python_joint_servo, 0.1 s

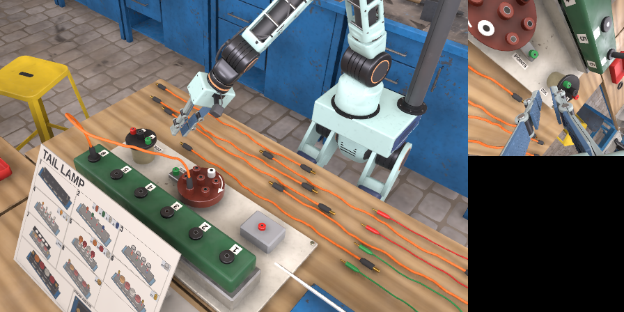R joints 13 16 -7 113 -37 30 -55, 519 -262 139, 30 -45 -84, 83 -31 47, 21. Torso joints 303. Base. Camera 1143 438 905, -57 -47 -68, -65 76 2
arm.servo_j([0.221, 0.278, -0.121, 1.964, -0.640, 0.519, -0.956])
arm.gripper.move(0.021)
torso.move(0.303)
base.move(0.000, 0.000, 0.000)

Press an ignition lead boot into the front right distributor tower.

arm.servo_j([0.054, 0.315, -0.160, 2.021, -0.872, 0.680, -0.845])
